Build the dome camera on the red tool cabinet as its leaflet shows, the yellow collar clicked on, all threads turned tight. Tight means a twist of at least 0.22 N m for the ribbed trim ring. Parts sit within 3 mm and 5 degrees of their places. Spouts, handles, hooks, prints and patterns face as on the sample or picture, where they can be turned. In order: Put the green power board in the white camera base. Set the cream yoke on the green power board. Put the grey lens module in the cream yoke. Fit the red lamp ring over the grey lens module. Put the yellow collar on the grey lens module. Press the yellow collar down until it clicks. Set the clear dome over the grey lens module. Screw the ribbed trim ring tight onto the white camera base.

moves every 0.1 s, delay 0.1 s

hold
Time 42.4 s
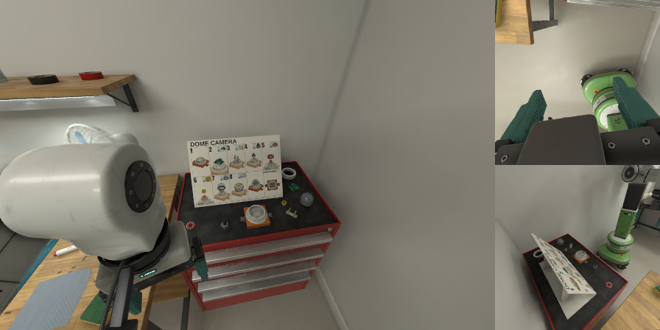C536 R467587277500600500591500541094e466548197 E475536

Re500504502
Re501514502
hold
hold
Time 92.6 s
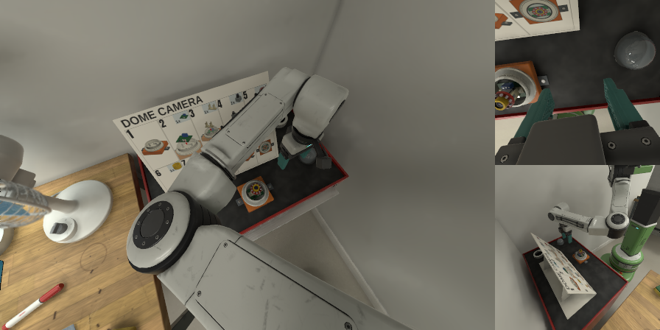C564 R537620311500600499588500548075e477565255 E489564

R539514528
R533515524
R524514517
R514511511
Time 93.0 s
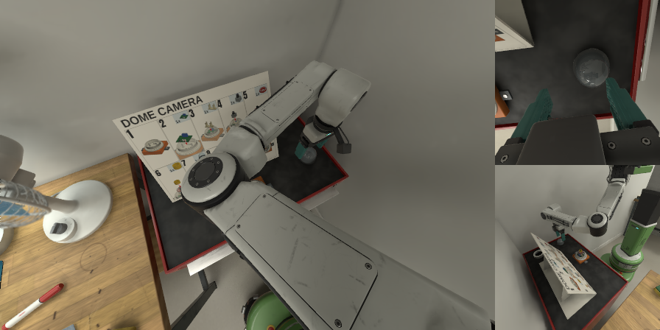C564 R554626323500600500588500548076e489568271 E489564

R506506505
hold
hold
hold
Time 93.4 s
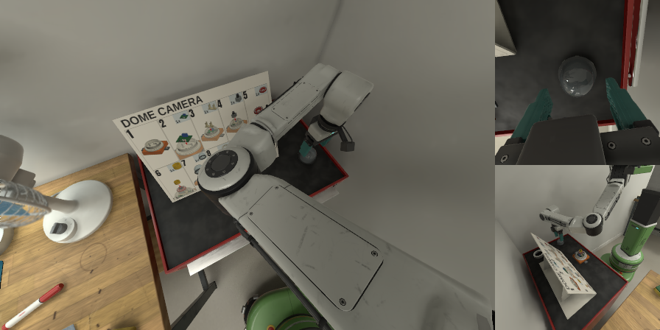C564 R557629326500600500588500548076e493570274 E489564

R500506499
R500513499
R500517500
R500519500e502506498
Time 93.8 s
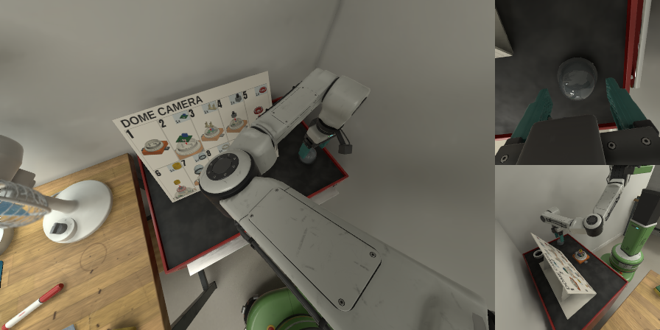C564 R557633326500600500588500547076e493571273 E489564

R500520499
R500518499
R500514500
R500510500
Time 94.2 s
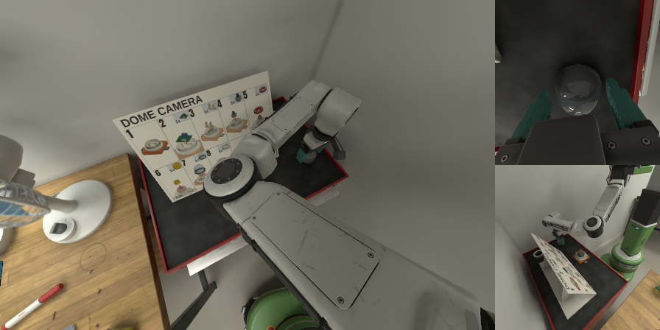C564 R557641325500600500588500548076e494574272 E489564

hold
hold
R500500500500500500497
R500500500500500500496
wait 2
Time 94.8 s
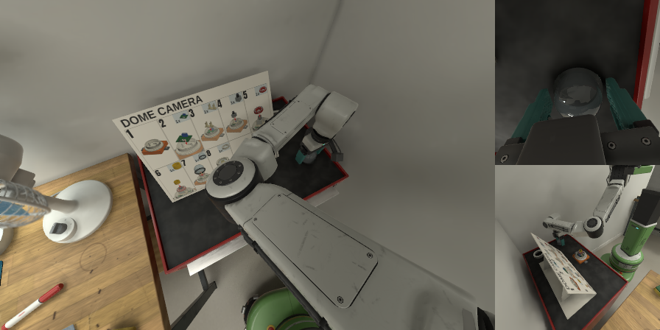C564 R557643325500600500588500548076e495576271 E489564

R500499500500500500497
hold
R500500500500500500497
hold
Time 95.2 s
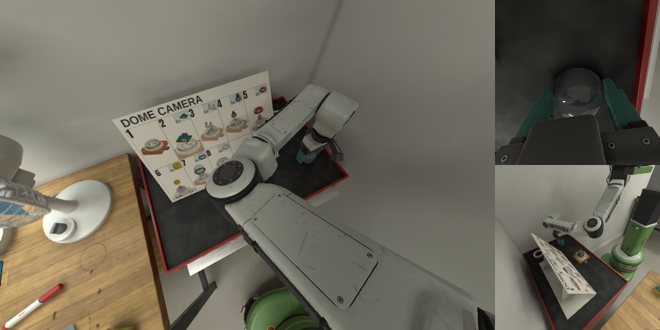C564 R557642326500600500588500548069e495575271 E489564

R500500500500500500497
hold
R500499500500500500497
hold
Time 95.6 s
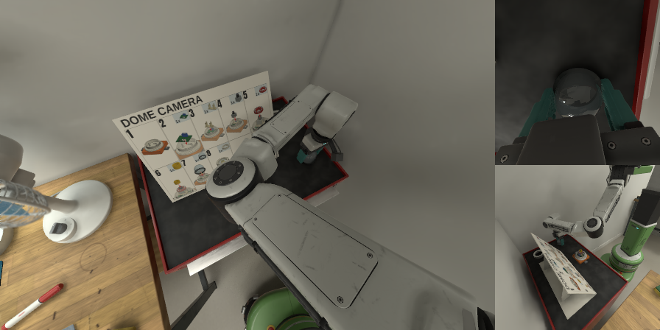C564 R557643326500600500588500547063e495576271 E489564

R500500499500500500497
R500500499
hold
R500500500500500500497
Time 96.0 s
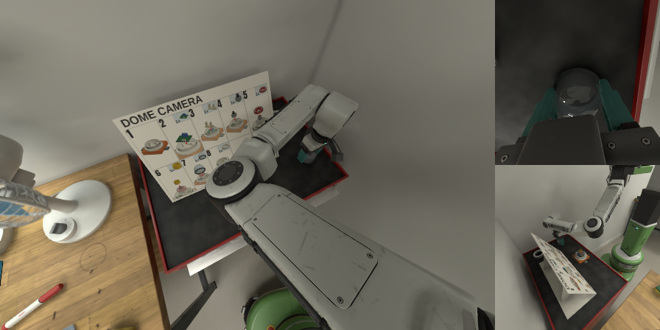C564 R557642325500600500588500547058e495575271 E489564

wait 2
R500495500
R499488499
R494477496
R487468491e483484494
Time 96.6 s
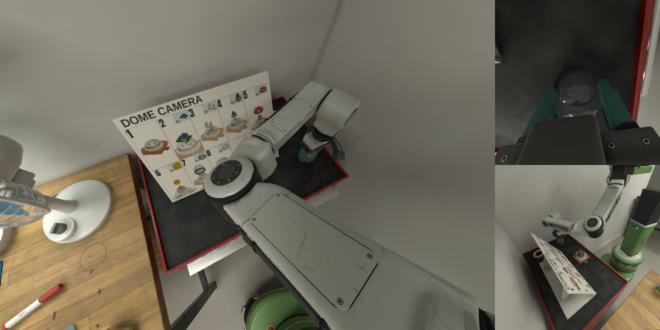C564 R557639325500600500588500548057e494575271 E489564

R477466483e476483485
R469470477e471485475
R464476473e469488468
R461480471e470489463
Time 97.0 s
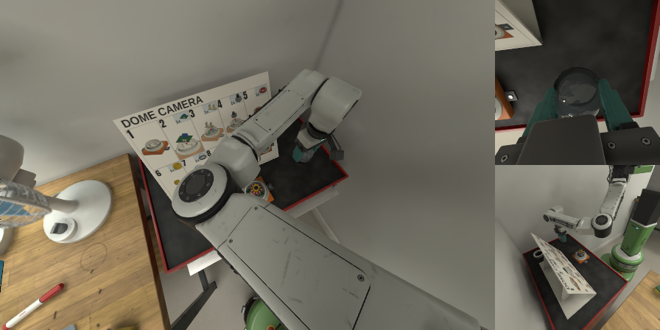C564 R546626318500600501588499548057e485569265 E489564

R459484470e472490459
R459487470e475490456
R459490470e478490454
R459492469e480490451
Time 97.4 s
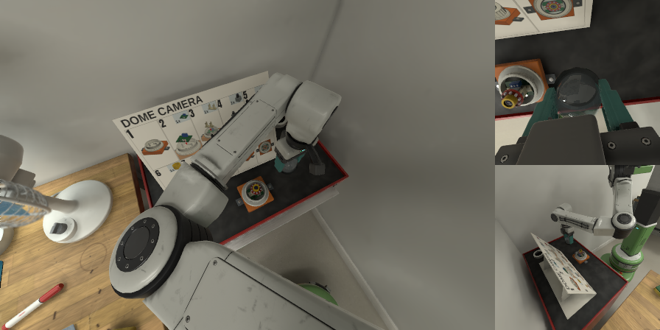C564 R529620305500600500588499547057e472564248 E489564

R458495469e483490450
R460499471e488491452
R466504476
R475510481
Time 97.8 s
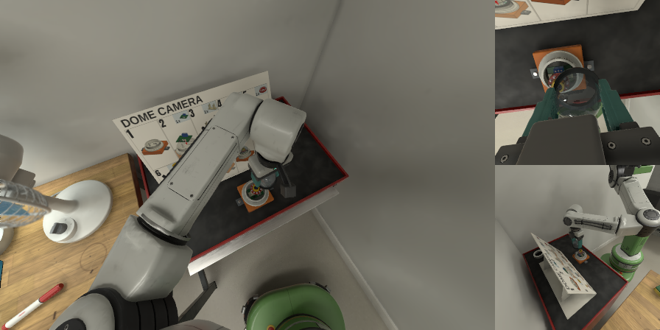C564 R511618293500600500588500547057e465560226 E489564

R486518489
R495523497
R500521500
R501514500
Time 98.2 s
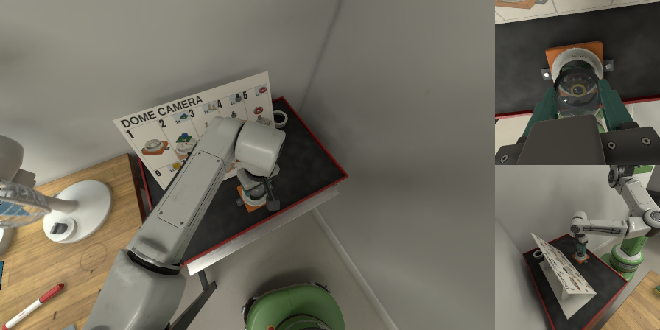C564 R506626289500600500588500547057e465563217 E489564

R501507500
hold
R500500500
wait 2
R500502500
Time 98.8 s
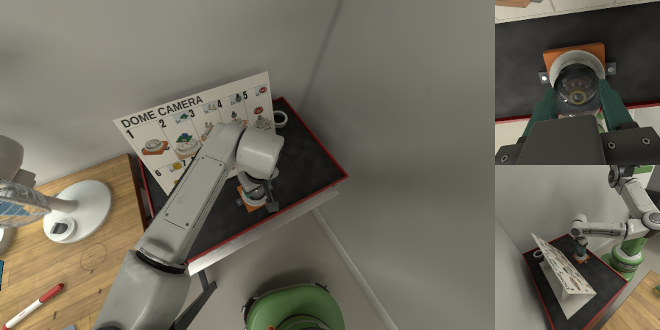C564 R506629289500600500588500547057e466565217 E489564

R499504500
R499505500
R500505500
R500505500
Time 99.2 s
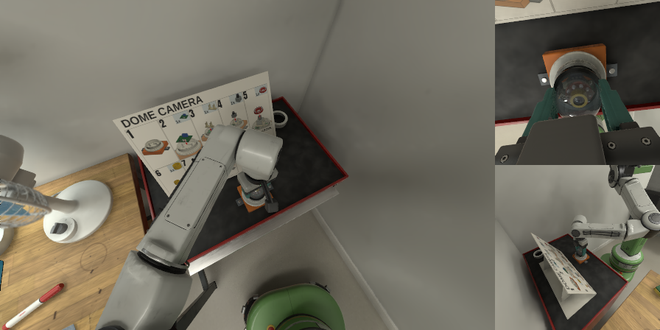C564 R506631289500600500588500547057e466565217 E489564

R500505500
R500505500
R500504500
R500502500
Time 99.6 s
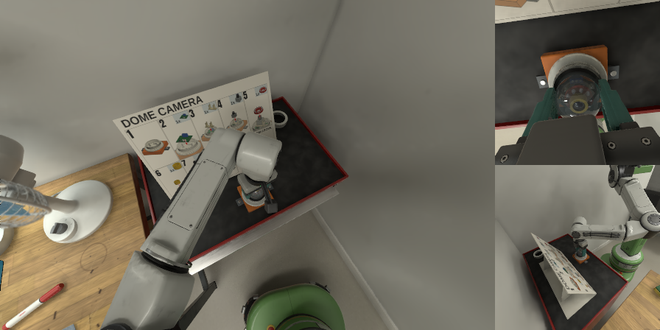C564 R506633289500600500588500548057e467566217 E489564

hold
hold
R501500500500500500512
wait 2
R500500500
hold
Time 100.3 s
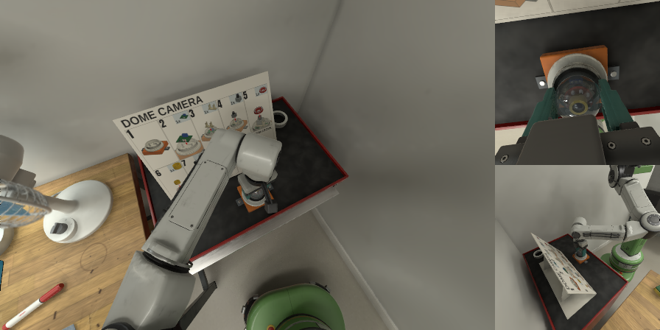C564 R506634289500600500588500548058e467567217 E489564

hold
R500498500
R500491500
R500482500e495489502
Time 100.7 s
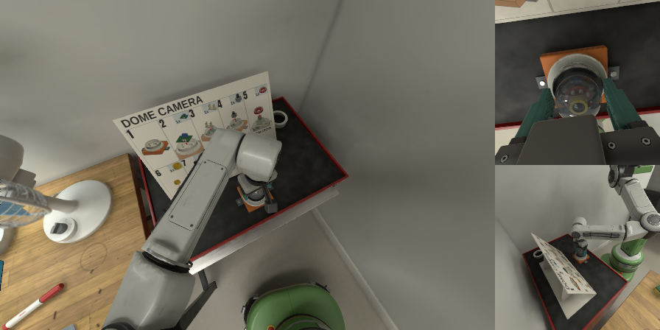C564 R506633289500600500588500548069e467567217 E489564

R500472500
R502467501500500500508
R514473507501499500500
R527484515501498501515
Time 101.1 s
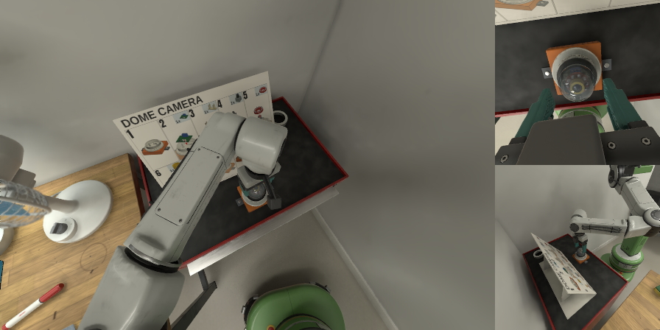C564 R507622290500600500588500548069e465561218 E489564

R539493522502497502500
R545497528504496502519e512507551
R546499533505495503500
R543501536506494504504
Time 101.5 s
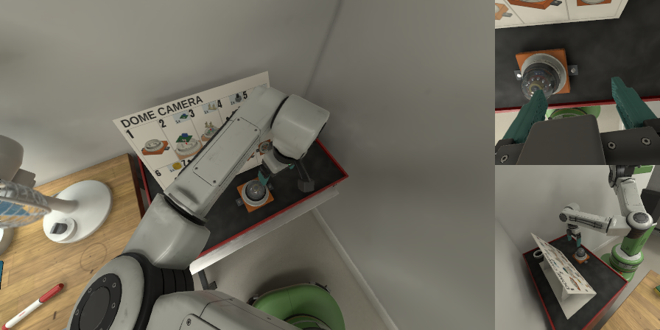C564 R523619300497600505585500552091e467563234 E489564

R539503539507493504500
R535503543507492505500
R530505547507493505500e529501550
R524506550507493505500e530498546
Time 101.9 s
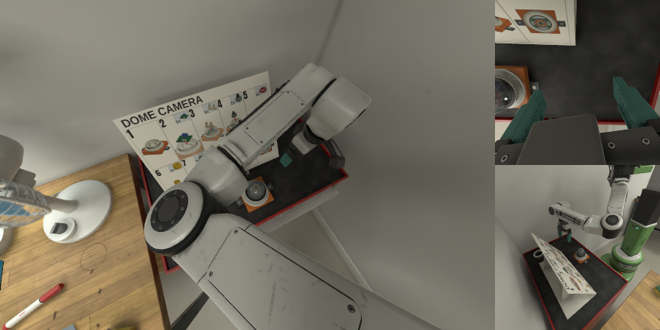C564 R540620317489599513579501561094e478567257 E489564

R515507553507493505500e529497539
R507509555506493505500e528497534
R498511556506493506500e526496529
R491512556507493506500e524495525
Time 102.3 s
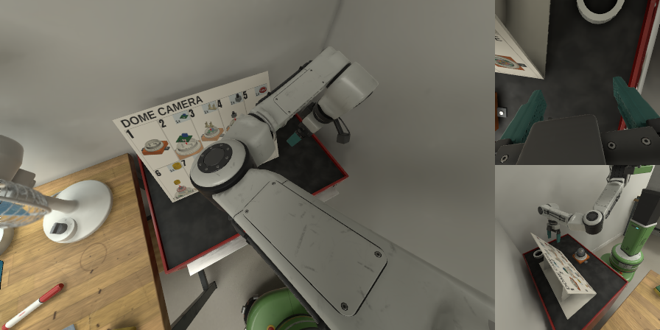C564 R546623340481596520572500569094e491566275 E489564

R483512554507493506500e522495521
R478514551506493506500e521496519
R475516546505494505500e520498516
R476516539504495504500e519500513
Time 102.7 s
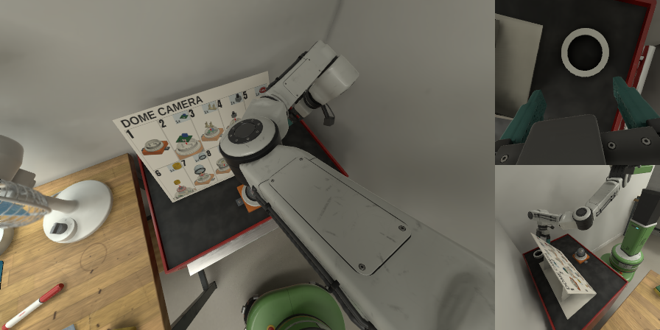C564 R540630362470592525564500577094e502564285 E489564

R480514528503497503500e514500509
R486511517502499502500
R491506509
hold
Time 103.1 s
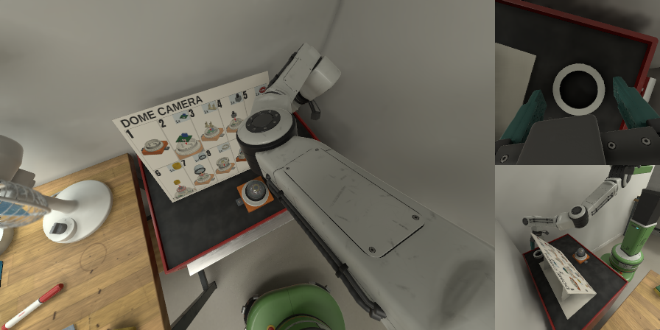C564 R533635373466590526561500579094e509564289 E489564

R499500500
hold
hold
R500504499
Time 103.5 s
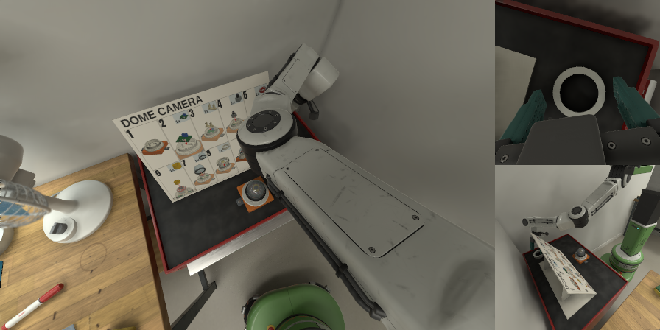C564 R533635373466590527561500579094e509564289 E489564

R500510498
R500514499
R500514500
R500512500
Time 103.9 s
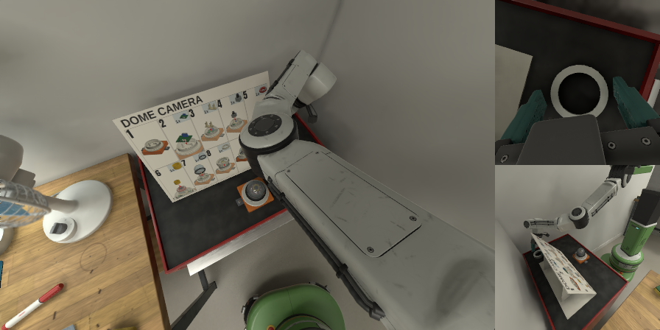C564 R533640373466590527561500579094e510566289 E489564

R500509499
R500505499
hold
hold
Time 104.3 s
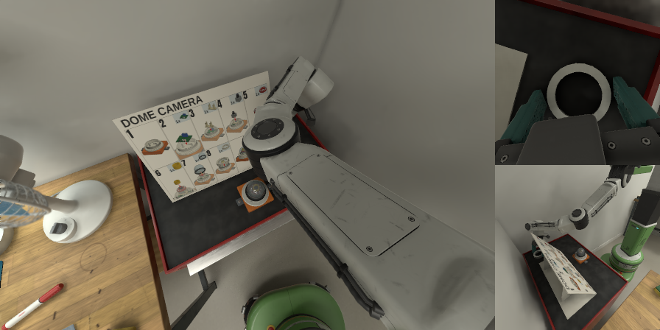C564 R533643373466590527561500579094e511568288 E489564

R500499500500499500482
hold
hold
hold
hold
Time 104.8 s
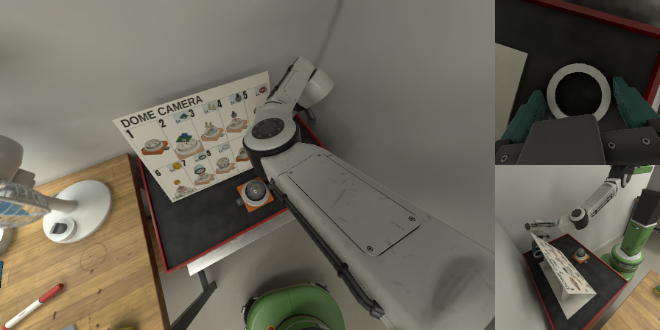C564 R533643373465590527561500579093e511568289 E489564

hold
hold
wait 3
R500494500
R501488499
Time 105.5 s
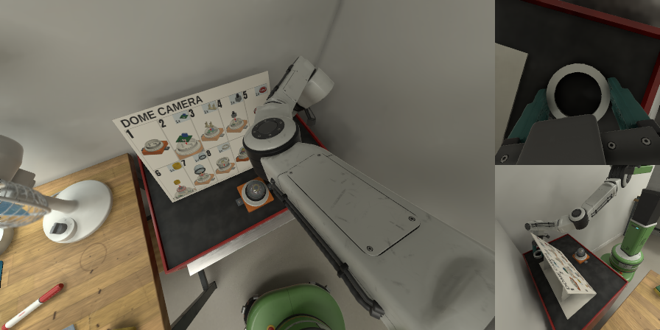C564 R533643373465590527561500579080e511568288 E489564

R504478492500499500500
R507470482500497500500e484489496
R511468470500493500500e483490494
R513472461500489500500e485495493
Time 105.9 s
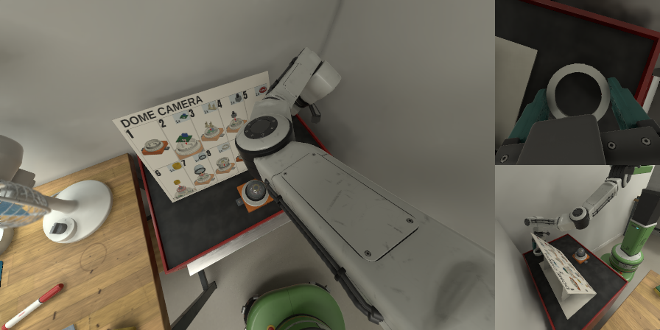C564 R535635369465590526559499581080e507565287 E489564

R514477454499486500500e488500492
R512480450499483500500e490504491
R509483449499482500500e490499493
R505485448499481501500e487488496
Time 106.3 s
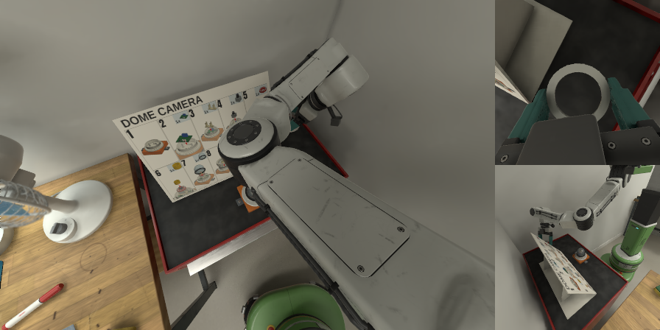C564 R540624351461590519543499590080e501564284 E489564

R499486447499481501500e483479497
R494488446499480500500e480475495
R488490447499480500500e478473492
R483491448499480500500e476470489
